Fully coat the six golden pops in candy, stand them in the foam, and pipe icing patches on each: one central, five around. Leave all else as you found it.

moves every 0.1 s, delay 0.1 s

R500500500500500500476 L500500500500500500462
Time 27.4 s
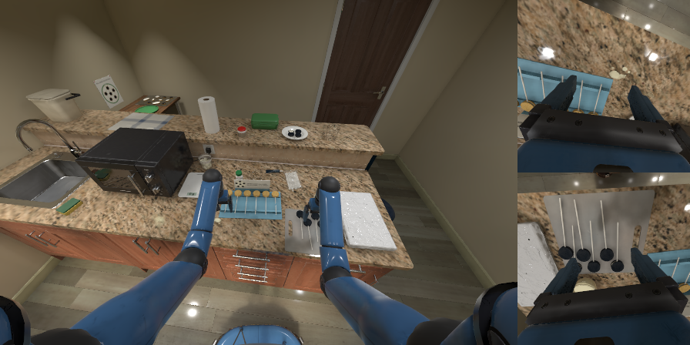C543 R565680360500600500400500499094e556646285 L451683375500600500400500499094e446638296

R490501504502505504500 L510500503505500501500
R474503511506513509460 L525500508512500502460
R464505516508521515460 L542500514522499503500
R460505517507528520460 L556499519531497503500
R462504516503531522460 L557498517530498500460
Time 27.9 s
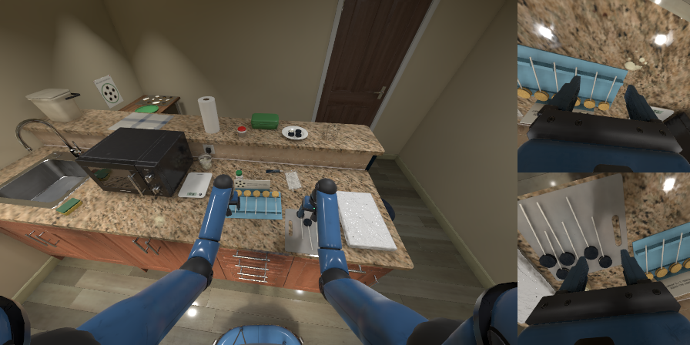C543 R554682366485598510404483522052e555647283 L465683380496597524400497497074e451642290

R465503515499531524460 L549497513523500498461
R467503514495531525469 L531498509514501498500
R468502513492530525500 L512500505506501499500
R469502512489529525500
R471502512487528525500
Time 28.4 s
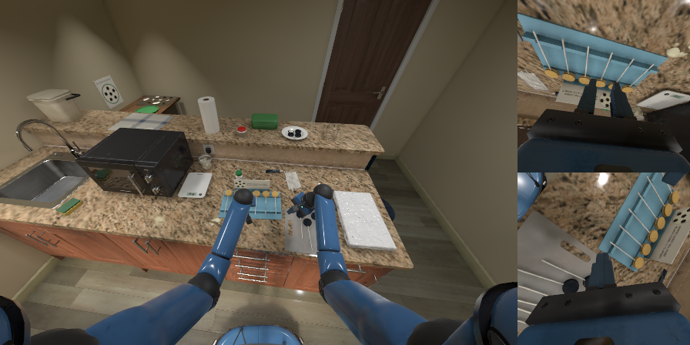C543 R533684374450584522453452574000e555647282 L482683385498586551400500496028e457646281

R473500511485527524500
R474500510484527524500
R474500511483526525500
R473501512482525525500
R472501513480524524500
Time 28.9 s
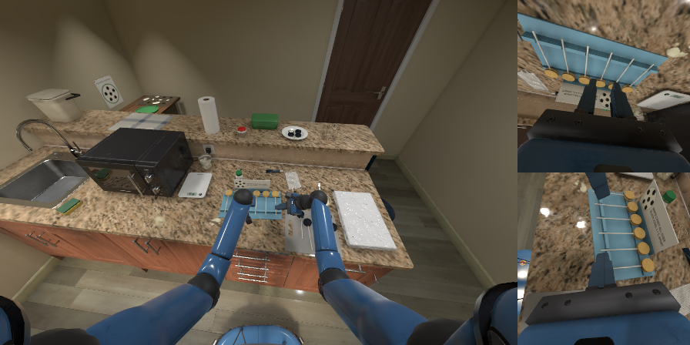C543 R518685381428563530516473595000e554647284 L482683385498586551400500496028e457646281

R471501513479523523500
R470501513479522522500
R470502512479519521500
R478502509485513515500
R491501505493506506500
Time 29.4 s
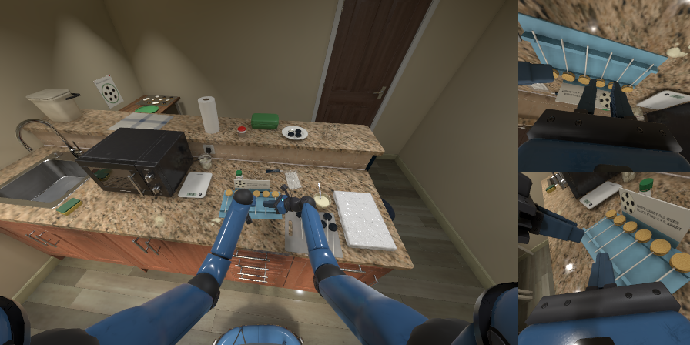C543 R503686387419546537550520584000e551645287 L482683385498586551400500496028e457646281

R499500501
hold
hold
hold
hold
B502494499
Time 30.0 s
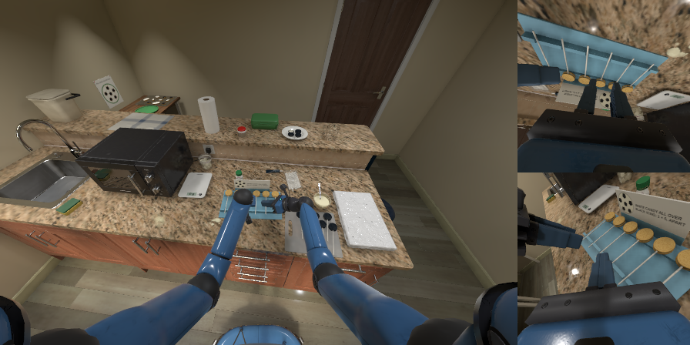C543 R503686388420546538551522583000e551645287 L482683385498586551400500496028e457646281

B506485497
B510476495
B513468493
B515459491
B518451489
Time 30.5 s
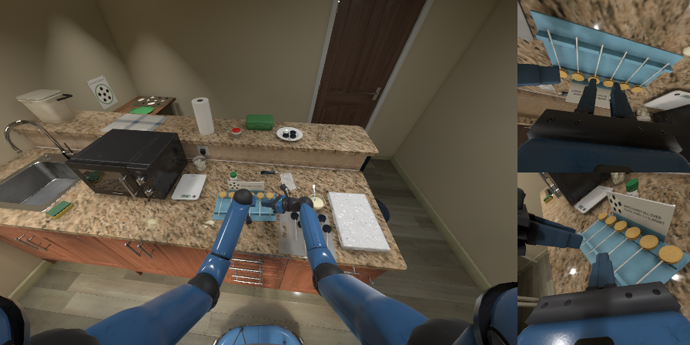C543 R504686388420546538551522583000e552645287 L483682385498586551400500496028e459646281

B521446488
B522442487
B523440487
B524438487
B524438486
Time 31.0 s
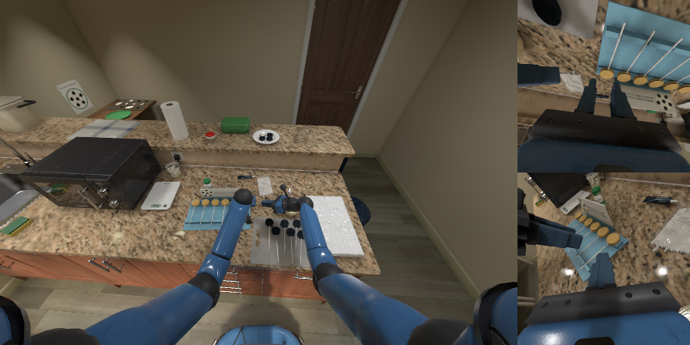C543 R503686388420546538551522583000e551645287 L482683385498586551400500496028e457646281

B523439486
B522442487
B520446489
B518453490
B516460491
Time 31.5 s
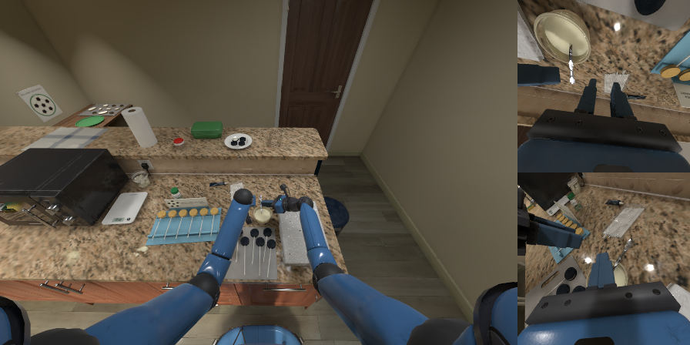C543 R503686387419546537551522583000e550645286 L482683385498586551400500496028e456646280

B513468493
B509476495
B505485497
hold
hold
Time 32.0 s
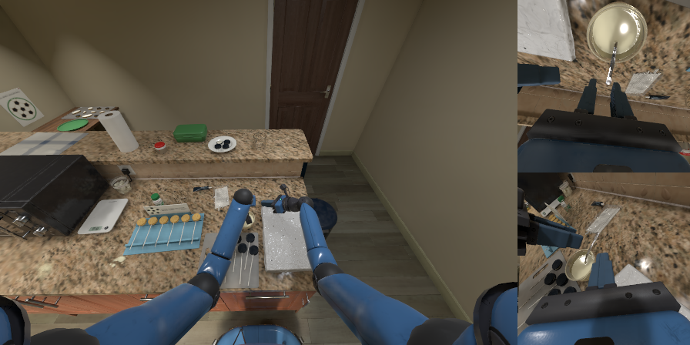C543 R503686387419546537551522583000e549645286 L481683385498586551400500496028e456646280

hold
hold
hold
hold
hold
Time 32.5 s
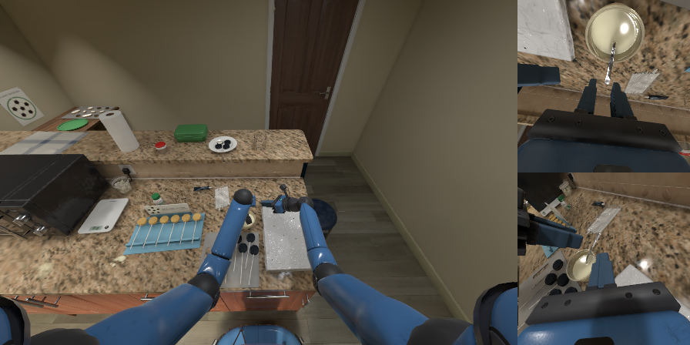C543 R503686388420546538551522583000e551645287 L482683385498586551400500496028e458646281

hold
hold
hold
L495510501501498500500
L492521504501497500500
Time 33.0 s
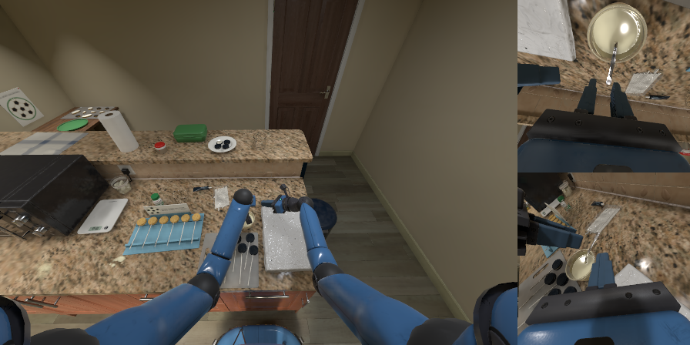C543 R503686388420546538551522583000e551645287 L482683385498586551400500496028e457646281

L491527507502497500500
L492527510502497499500
L494524509500498499500
L497517508498499500500
L499509504
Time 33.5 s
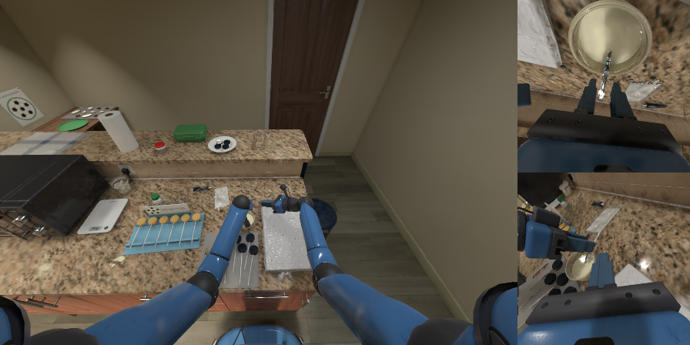C543 R503686388420546538551522583000e551645287 L478696389496585552400501491028e456646282

hold
hold
L500499499500500500497
hold
L500500500
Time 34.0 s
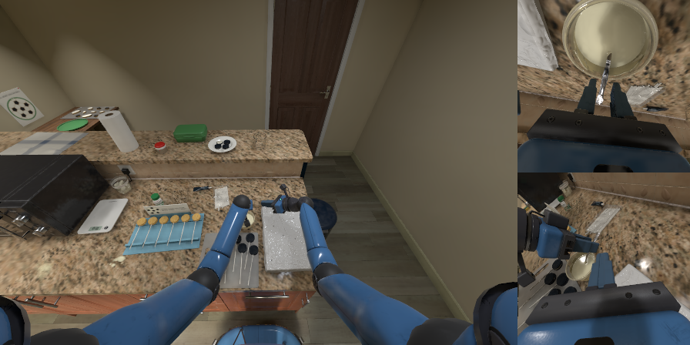C543 R503686388420546538551522583000e551645287 L478698390495586551400500490028e456645284

hold
L500500500500500500497
hold
L500499500500500500497
hold
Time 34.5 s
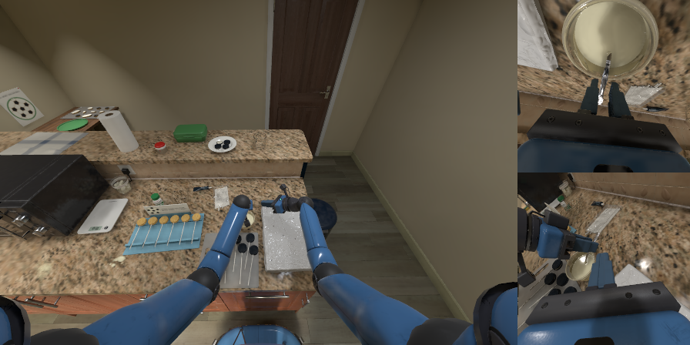C543 R503686388420546538551522583000e551645287 L478698390495586551400500490022e456645284

L500500499500500500497
hold
L500500500500500500497
hold
L500499500500500500497
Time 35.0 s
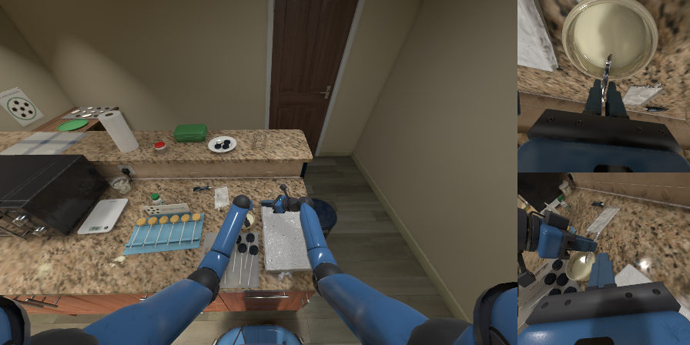C543 R503686388420546538551522583000e551645287 L478698390495586551400500490013e456645284

hold
L500500500500500500497
hold
hold
hold
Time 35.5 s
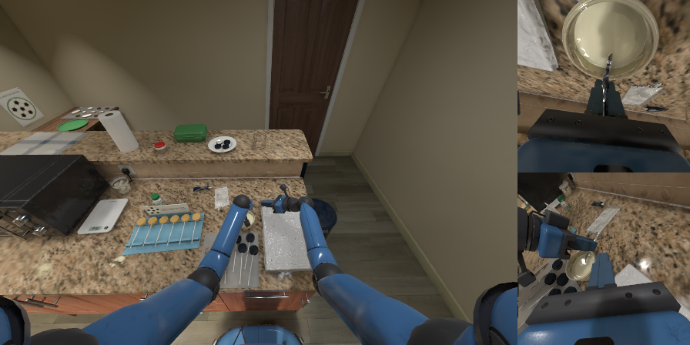C543 R503686388420546538551522583000e551645287 L478698390495586551400500490010e456645284

hold
L500492500
L500484501
L500482502
L500482502
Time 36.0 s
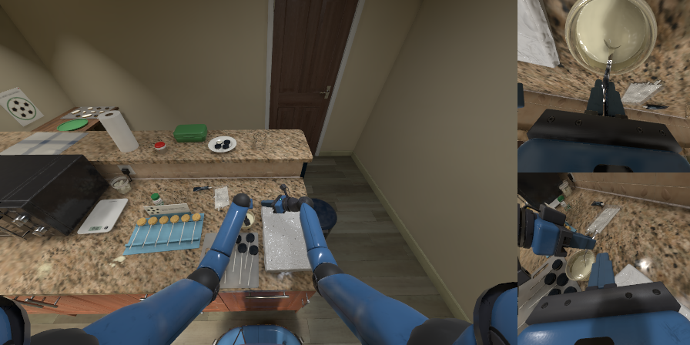C543 R503686388420546538551522583000e551645287 L478694391495586551400500490010e457645284

L500482501
L500482501
L499482502
L499483502
L500489501
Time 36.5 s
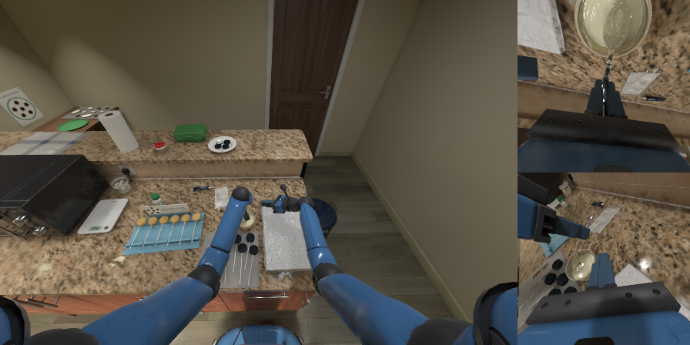C543 R503686388420546538551522583000e551645287 L477685391495586551400500490010e457644285

hold
hold
hold
hold
hold
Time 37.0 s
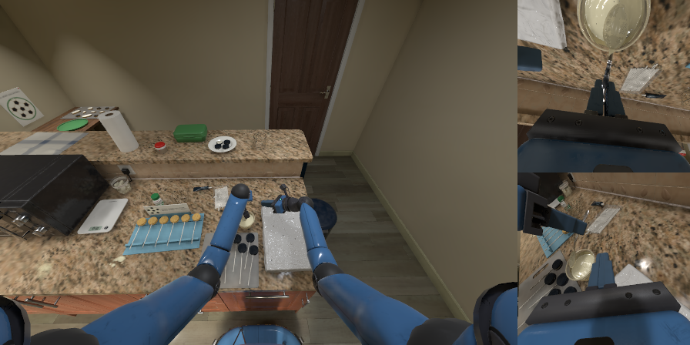C543 R503686388420546538551522583000e551645287 L477683392495586551400500490010e457644286

hold
hold
hold
hold
hold
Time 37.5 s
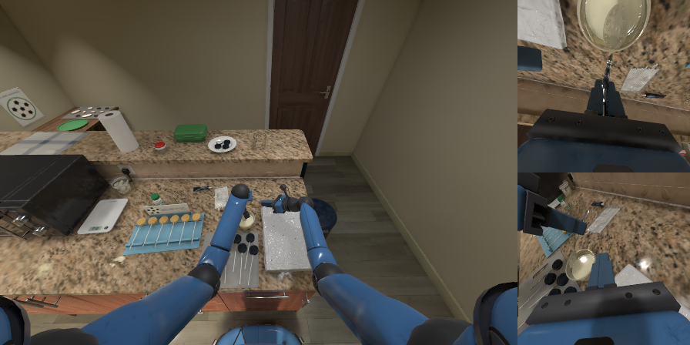C543 R503686388420546538551522583000e551645287 L477683392495586551400500490010e457644286

hold
hold
L494493499500488493500
L487488498500476486500
L482492497498471483500
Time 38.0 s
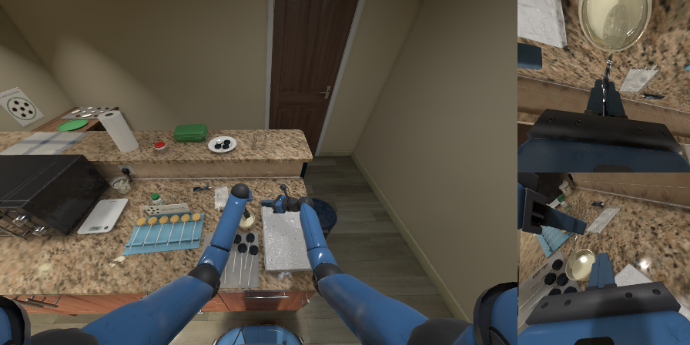C543 R503686388420546538551522583000e551645287 L476681391495586551403508478010e456644286

L479500496495469483500
L479505496493468484500
L479507496491468486500
L479508495488467488500
L480509494486468489500
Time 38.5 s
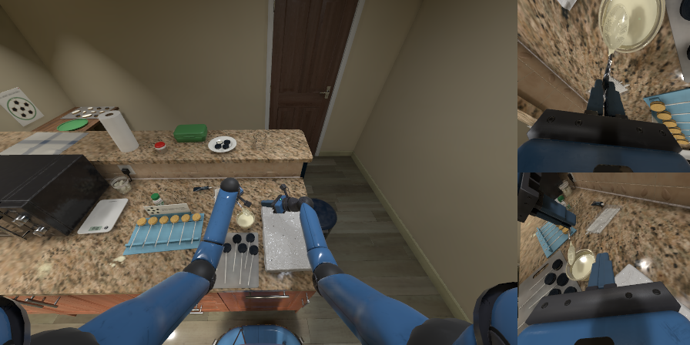C543 R503686388420546538551522583000e551645287 L466682390495592539433526431010e453642290

L481509493482470492500
L482509492479472495500
L483509492479474497500
L482511492480475498500
L478517493485472499500
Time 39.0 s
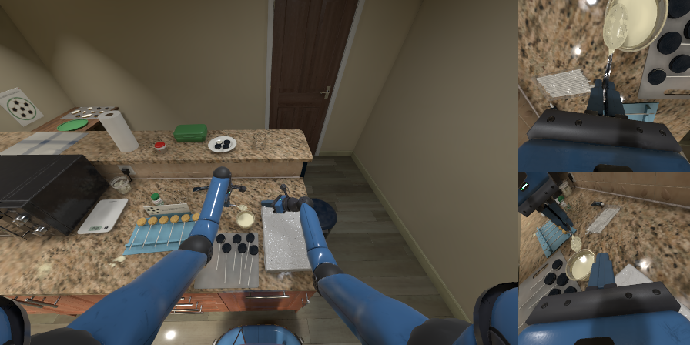C543 R503686388420546538551522583000e551645287 L454688386495600498489497401009e449626309

L474524495492470499500
L475532496500473499500
L480537498505479500500
L489535499508487500500
L495528502509493500500
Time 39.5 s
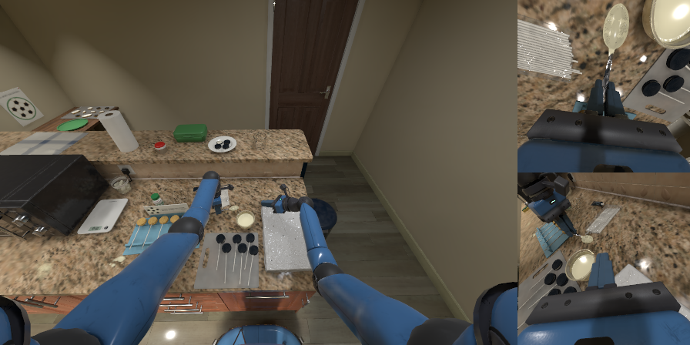C543 R503686388420546538551522583000e551645287 L442704384501600491536491407009e443623312

L499521502507497500500
L501514502505500500500
L501508500
L500502500501500500518
hold
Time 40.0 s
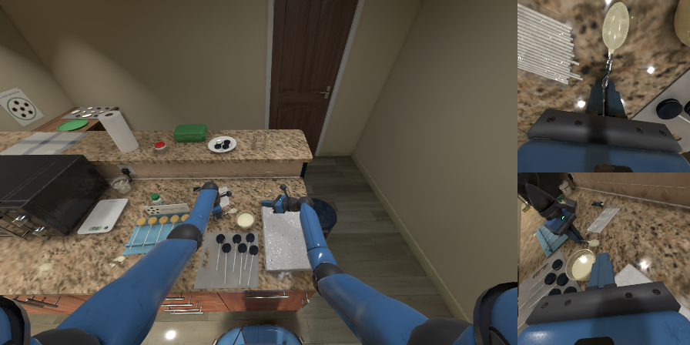C543 R503686388420546538551522583000e551645287 L442713384502600500539499408010e442626310

hold
hold
hold
hold
hold
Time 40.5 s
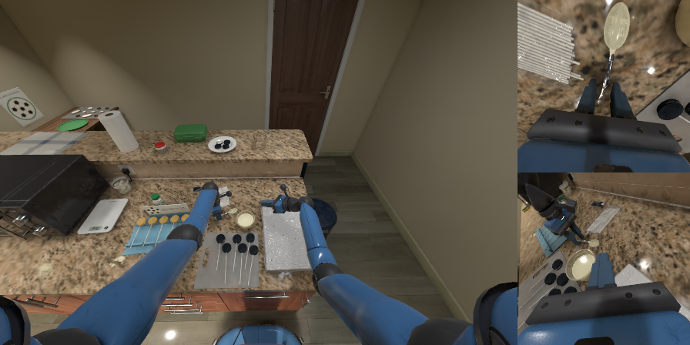C543 R503686388420546538551522583000e551645287 L442713385502600500540500408028e442626310

hold
L500488498497502500500
L499477496493506499500
L494472491492517498500
L489474485494528497472
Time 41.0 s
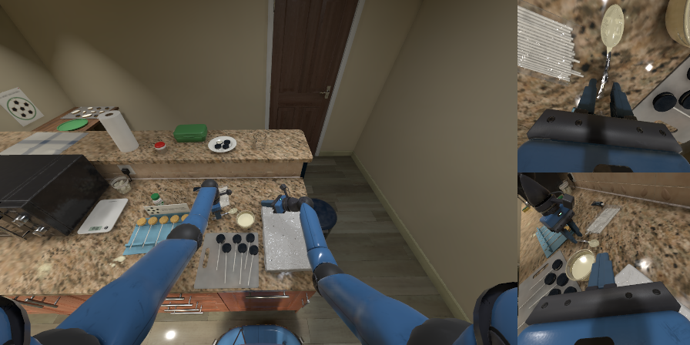C543 R503686388420546538551522583000e551645287 L442708384502600495536495407028e442625310

L486482482500531497500
L485488483505530498500
L485493484509530499500
L485494486513530500500
L485495485513531502500
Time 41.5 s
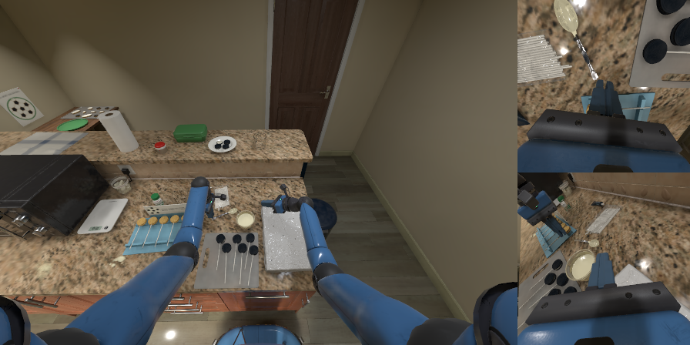C543 R503686388420546537551522583000e551645287 L434698376502600498481498402000e439637298

L485496484512533504500
L484496484510534506500
L483497483509534507515
L482497482507533508500
L481498481506533509500
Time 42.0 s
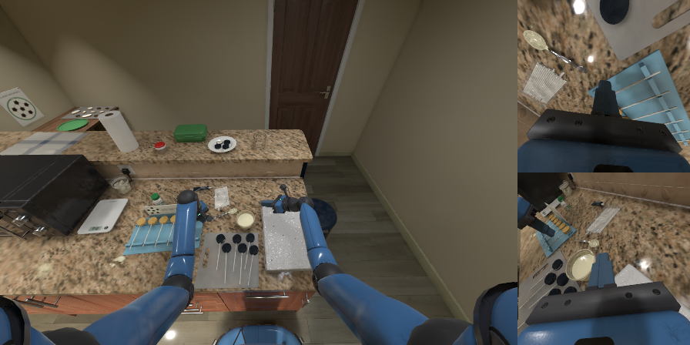C543 R503686388420546537551522583000e551645287 L425696366500598520423513438000e437650275

L479502478503534509500
L479506478500532509500
L485513485498524507500
L492517494496516504500
L497513498
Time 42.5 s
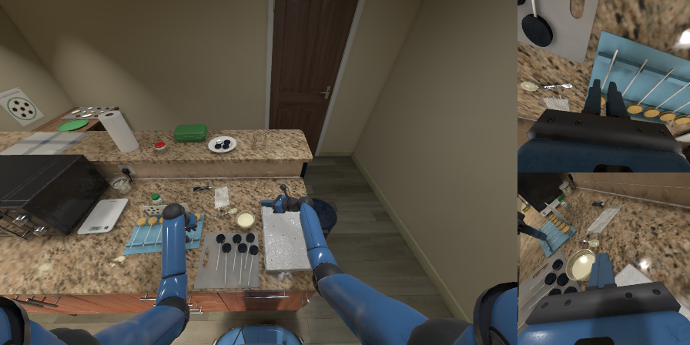C543 R503686388420546538551522583000e551645287 L415699357498597523401501487015e436652268

L499504500499502500500
hold
hold
hold
hold
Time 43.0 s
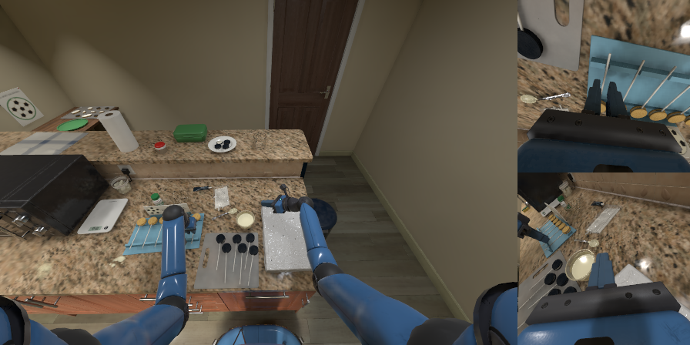C543 R503686388420546538551522583000e551645287 L414701357499598521400500491015e436652268

hold
hold
hold
L500509502
L499518504
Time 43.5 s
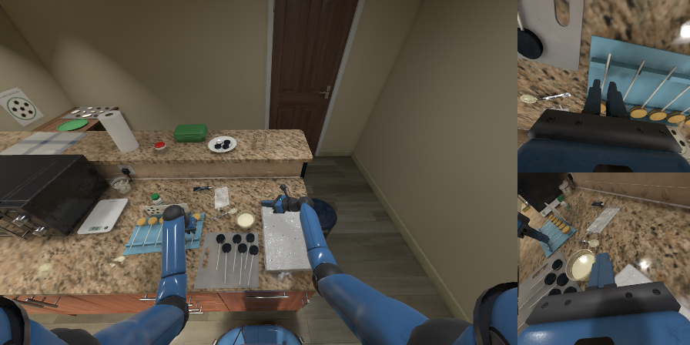C543 R503686388420546538551522583000e551645287 L414702357499598521400500491015e436652268

L499521505500500501500
L499518504
L500511502
hold
hold
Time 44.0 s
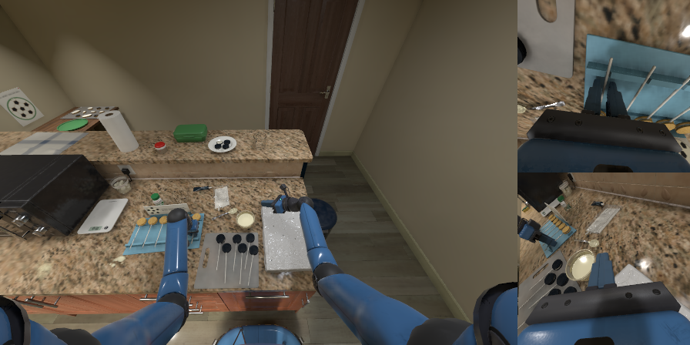C543 R503686388420546538551522583000e551645287 L414711359498598521400500491015e436652269

L500499499500500500491
hold
hold
hold
hold
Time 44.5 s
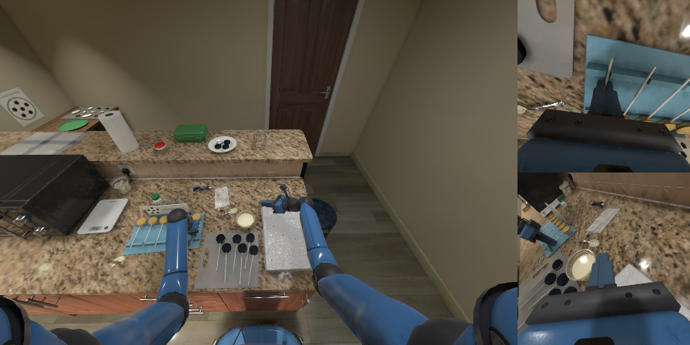C543 R503686388420546538551522583000e551645287 L414711359498598521400500491003e436652269

hold
R491503499500500500510 L500492499501500500500
R480507498500499500515 L501483497503499500500
R469510498 L501476496506496498500
R464511498501501500500 L502471497507492495500
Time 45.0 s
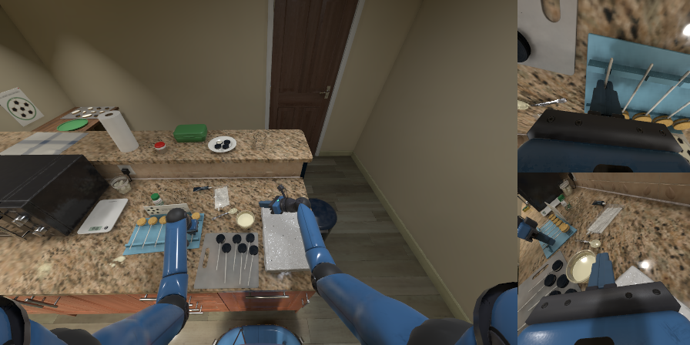C543 R497688387419546537551522583003e548644288 L414706358498597524400500490003e436653266

R468510498501501500500 L508470501509484487500
R476508498500500500500 L516470505510477478500
R487504500 L520474508508475473500
L522477511505476471500
L522481511502477470500
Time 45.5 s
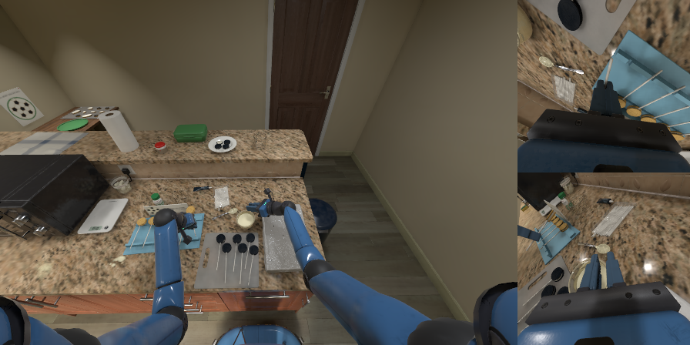C543 R484692387419546537551522583015e544643289 L422690360519589541417537458003e436654262

L522483511500478469500
L522484511497479468500
L521485511495481468500
L520486510493482468500
L520487510491483467500
